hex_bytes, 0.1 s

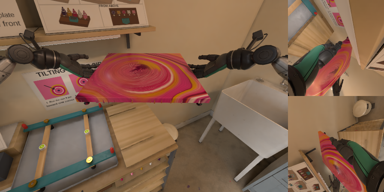R 189 176 482, -85 -14 51, 11 90 43, 15, tips 69 88 87, 30 114 118, 5 122 125, -19 114 119, -42 98 103. L -194 177 482, 86 -13 50, 11 -90 -43, 16, tips 69 -87 87, 30 -114 118, 5 -122 125, -19 -115 119, -43 -98 103. Base. Head 0 38. Camera 665, 0 62 79, 100 0 0

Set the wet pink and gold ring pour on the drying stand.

800800800800800800DA1800800800800800800800800800800800800800800800800800800800800800DA2800800800800800800800800800800800800800800800800802804800800
